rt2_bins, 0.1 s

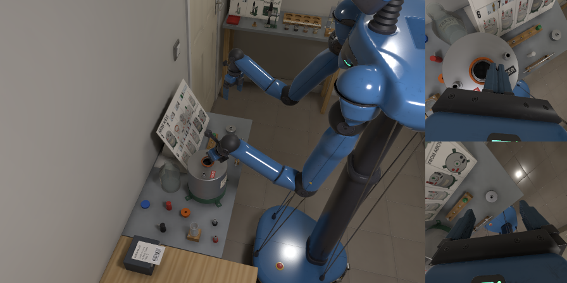R 509 -382 235, 2 0 -100, -54 -84 0, 94. L 514 67 224, 38 -36 -85, -65 -76 4, 5. Base. Camera 316 1017 1355, 14 -67 -73, -97 -23 2

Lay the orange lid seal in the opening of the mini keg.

0 128 128 128 128 128 128 0 128 128 128 128 128 128 216 128 128 128
